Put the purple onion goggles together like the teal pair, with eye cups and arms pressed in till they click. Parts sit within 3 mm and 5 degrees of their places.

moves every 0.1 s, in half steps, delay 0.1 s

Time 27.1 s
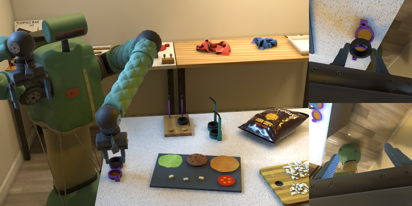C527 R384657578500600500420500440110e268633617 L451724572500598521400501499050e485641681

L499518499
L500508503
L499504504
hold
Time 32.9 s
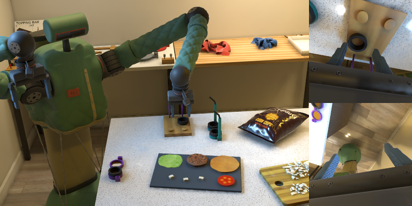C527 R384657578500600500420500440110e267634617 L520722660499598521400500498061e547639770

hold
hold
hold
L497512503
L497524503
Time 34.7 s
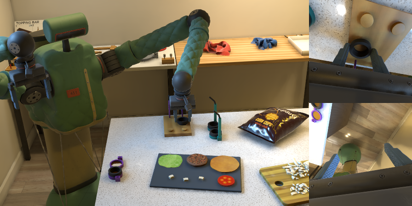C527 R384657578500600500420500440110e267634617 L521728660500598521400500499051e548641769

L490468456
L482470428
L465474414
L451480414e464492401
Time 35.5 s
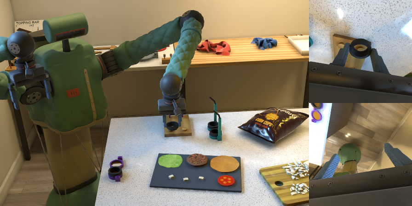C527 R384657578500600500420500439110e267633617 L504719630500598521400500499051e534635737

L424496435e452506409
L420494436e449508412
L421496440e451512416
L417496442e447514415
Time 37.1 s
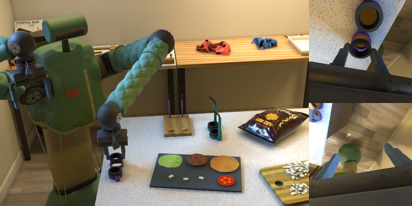C527 R384657578500600500420500440110e268633617 L451727588500598521400500499051e500642690

hold
hold
hold
hold
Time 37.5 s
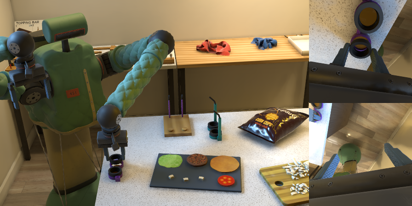C527 R384657578500600500420500440110e268633617 L450727587500598521400500499051e500642690

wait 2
L500500503
L500504503
L501508504
L503508503499500501500
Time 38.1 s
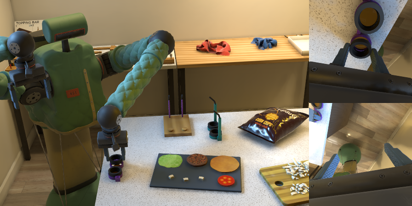C527 R384657578500600500420500440110e268633617 L450728587500598521400500499051e500643690

L501508501
L500506503
L500510503
L500516503
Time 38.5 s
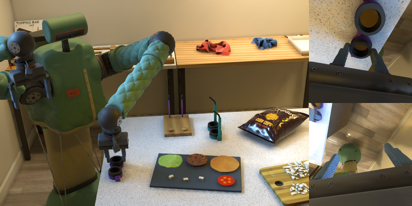C527 R384657578500600500420500439110e268633617 L451729587500598520400500499051e501644689

L500520503
L500524503
L500526503
L500528503
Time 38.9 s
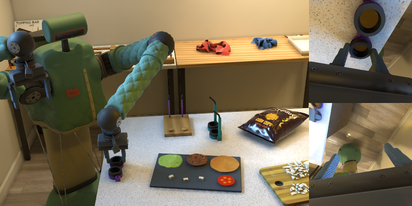C527 R384657578500600500420500440110e268633617 L451730587500598521400501499051e500644689

L501530504
L501498501500500500500
L503496503500500500500
hold
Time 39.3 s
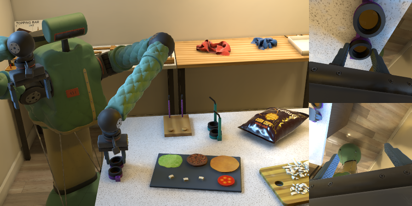C527 R384658578500600500420500440110e268633617 L451731587500598521400500499052e501645689

L499496507
hold
hold
R500498503
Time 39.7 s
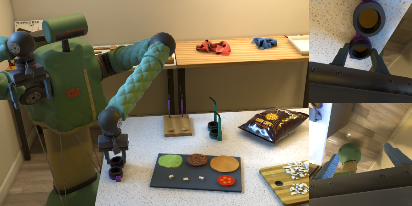C527 R384657578500600500420500440110e268633617 L451731587499598521400500499052e501645689

L501498501500500500510
L501498504500500500506
hold
hold
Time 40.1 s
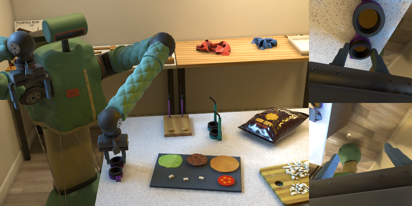C527 R384657578500600500420500440110e268633617 L451731588499598521400500499058e501645689

hold
L500492503
L500488503
L500486503
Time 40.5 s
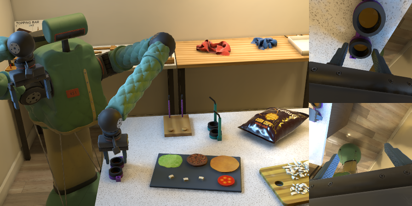C527 R384657578500600500420500440110e268633617 L451731588500598521400500499058e501644689

L501486504
L501486504
L501488507
L500492511
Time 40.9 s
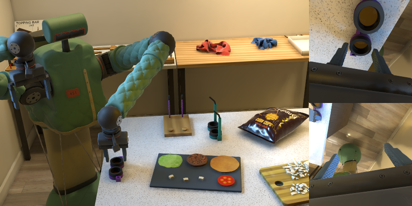C527 R384657578500600500420500440110e268633617 L451728588500598521400500499058e501643690

L500496514
L500496511
hold
hold
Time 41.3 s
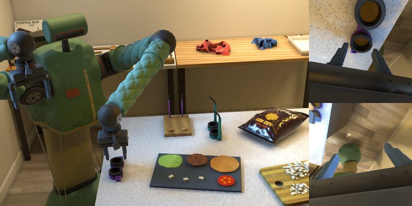C527 R384657578500600500420500440110e268633617 L451728590500598521400500499058e502642691

L500498503499500501479
hold
hold
hold
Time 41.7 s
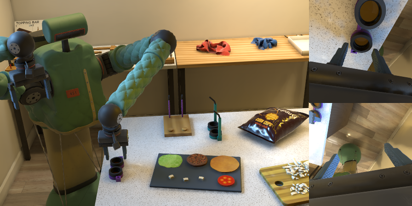C527 R384657578500600500420500440110e268633617 L451728590499598520400499499041e502642691

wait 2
L500498503
L500502503
L501504504
L501506504
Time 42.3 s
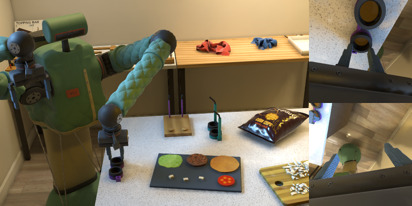C527 R384657578500600500420500440110e268633617 L451728590499598520400499499037e502643691

L500508503
L500512503
L500518503
L500522503
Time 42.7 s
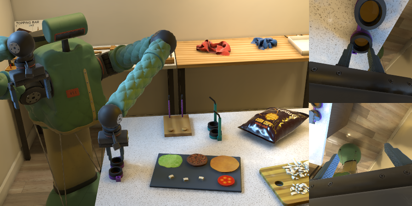C527 R384657578500600500420500439110e268633617 L451729590499598520400499498037e502643691

L500526503
L500528503
L500534503
L500538503
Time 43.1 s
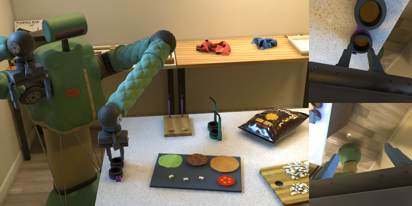C527 R384657578500600500420500439110e268633616 L451729590499598520400500498037e502644691

L501500501500500500500
hold
R500496503 L500500503
hold
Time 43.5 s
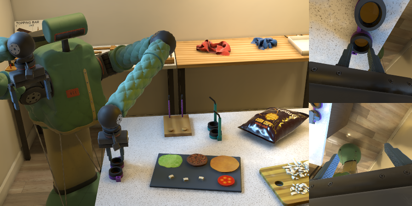C527 R384658577500600501420500440110e268633617 L451729589500598520400500498037e502643691

hold
hold
hold
hold
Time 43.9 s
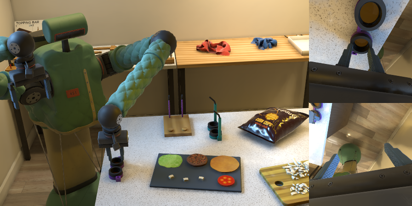C527 R384657578500600500420500440110e268633617 L451729589500598520400500498037e502643691

L500484506501500501500
L503468508501500501491
L518448527
L535438547
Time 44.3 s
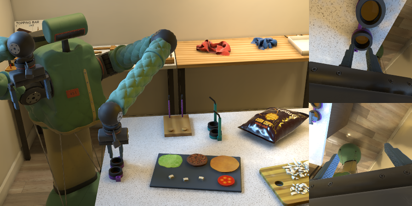C527 R384658578500600500420500439110e268633617 L452723591499598520400499498028e504640694

L552442564494500500500
L559456571492500500500e552472567
L565466574492500500500e551476571
L563470572493500499500
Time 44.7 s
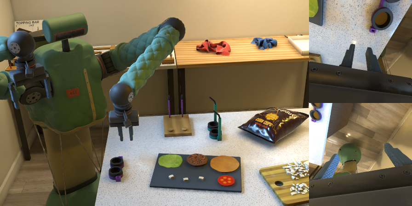C527 R384657578500600500420500439110e268633617 L464713606499599515400499499028e516632712

L565468574494500500500
L563468575494500500500
L563468578494500500500e549494581
L562468577494500500500e544494581
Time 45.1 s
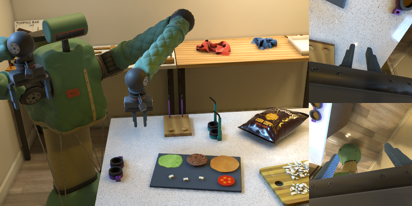C527 R384657578500600500420500440110e268633617 L478707623500600510400500499028e528628733

L561470575492500500500e542500582
L563472578492500500500e542504588
L559474579492500500500
L558474581492500500500
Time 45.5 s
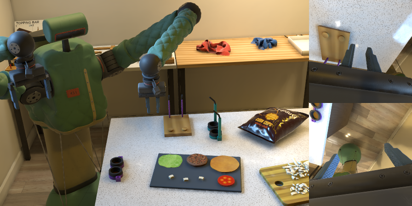C527 R384657578500600500420500440110e267633617 L492701639500600503400500499028e537628755

L553476585494500500500
L551478588497500500500e527514589
L542482591
L534488591
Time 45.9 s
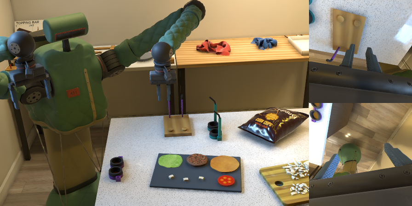C527 R384657578500600500420500440110e267634617 L502697658500600499400500499028e544631778

L522496582
L514500568
L505502545e506508531
L500500528
